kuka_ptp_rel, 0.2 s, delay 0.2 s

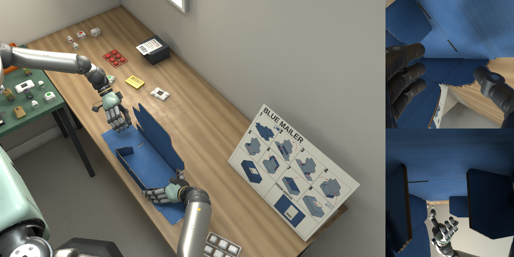R joints 83 47 -111 94 -27 33 -40, 525 -78 31, -8 79 -60, -100 -9 1, 126, tips 0 -81 142, 23 73 147, 0 78 145, -23 81 142. L joints 95 60 -119 90 -34 43 2, 550 233 73, 1 -76 -65, 66 49 -56, 54, tips 0 37 145, 23 -35 147, 0 -35 147, -23 -35 147. Torso joints 687. Base. Camera 235 -623 1200, 37 47 -80, 78 -62 0

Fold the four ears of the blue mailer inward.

R: PTP_REL {A1 0.02, A2 0.05, A3 0.00, A4 0.10, A5 0.00, A6 -0.06, A7 0.00}
R: GRIP(125.8)
R: SET_thumb({thumb_x 0.0, thumb_y 0.9, thumb_z 0.0})
R: SET_ring({ring_x 0.0, ring_y -1.8, ring_z 0.0})
L: PTP_REL {A1 -1.13, A2 -2.53, A3 1.31, A4 0.06, A5 1.03, A6 -1.70, A7 -0.25}
L: GRIP(55.1)
